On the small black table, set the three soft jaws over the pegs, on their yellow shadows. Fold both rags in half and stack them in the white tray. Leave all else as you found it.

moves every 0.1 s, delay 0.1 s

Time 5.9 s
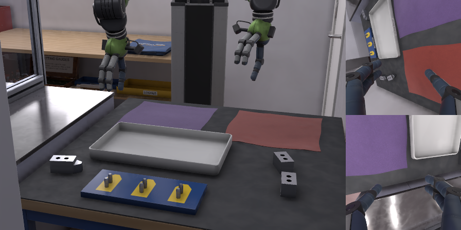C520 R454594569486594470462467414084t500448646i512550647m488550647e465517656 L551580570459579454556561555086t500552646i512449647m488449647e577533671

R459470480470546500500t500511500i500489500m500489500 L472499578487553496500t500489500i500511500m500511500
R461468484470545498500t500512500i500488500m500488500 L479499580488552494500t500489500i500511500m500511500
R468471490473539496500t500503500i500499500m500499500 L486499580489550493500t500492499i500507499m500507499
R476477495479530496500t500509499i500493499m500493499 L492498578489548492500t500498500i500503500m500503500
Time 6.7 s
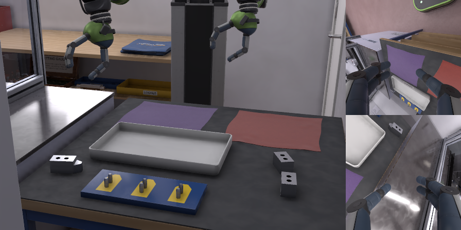C520 R436581562461577450420444476051t500466645i512534647m488534647e462528671 L543579621443582495575549455055t500536645i512465646m488465646e583542714

R501499501499500500500t500506499i500495499m500495499 L525498579486552482500
Rt500496501i500502500m500502500 L532497577485553479500
L538498572484553477500
Ri500505501m500505501 L542498565484553474500
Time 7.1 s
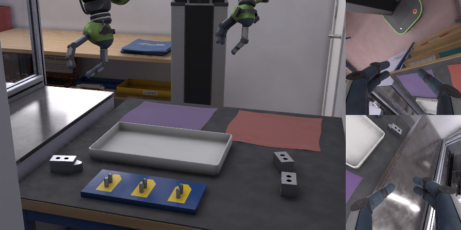C520 R437580562461577450420444477045t500469645i512531646m488531646e462528671 L553578647465593509542524412057t500538646i512464646m488464646e592537738

L539498551485546476500
L532498537488536481500
Rt500499500 L521498522492523488500
hold
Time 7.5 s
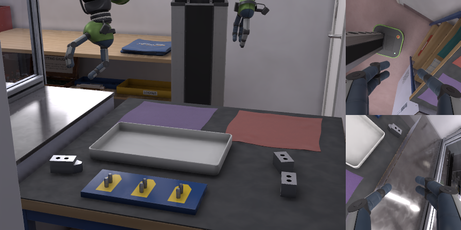C520 R437580562461577450420444477049t500466646i512533647m488533647e462528671 L565578661491600504502504400057t500538646i512464646m488464646e601528756

L504500504
L501500501500501499500
hold
hold
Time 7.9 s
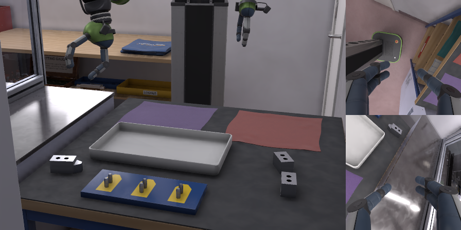C520 R437581562461577450420444477050t500466645i512533647m488533647e462528671 L566578662494600503498503400057t500538646i512464646m488464646e601527758

hold
hold
R500499502 L500500502
R500499502 L500500503
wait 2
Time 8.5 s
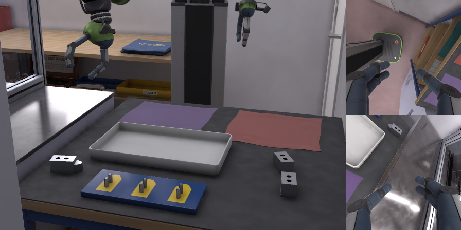C520 R437580562461577450420444477050t500466645i512533647m488533647e462528671 L566578662494600503498503400057t500538646i512464646m488464646e602527758

hold
hold
B503501504
B510503513
R501499501 B520506526
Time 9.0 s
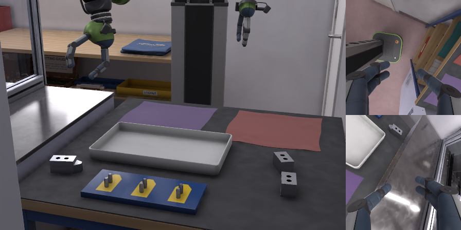C520 R439580560461577449421444476050t500466645i512533647m488533647e464528669 L567578662494600503500503400057t500538646i512464646m488464646e602527757

B530509539
B539512551
B547515561
B552517569
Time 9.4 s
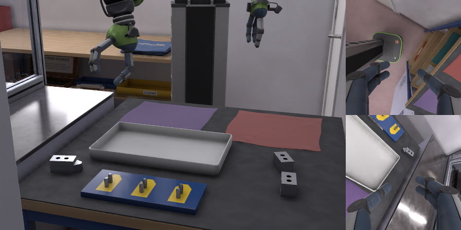C520 R467580535469577444425444465050t500466645i512533647m488533647e477528646 L580578653494600502513503401057t500538646i512464646m488464646e602527752

R502500499 B555518574
B557519577
B557519576
B554519573
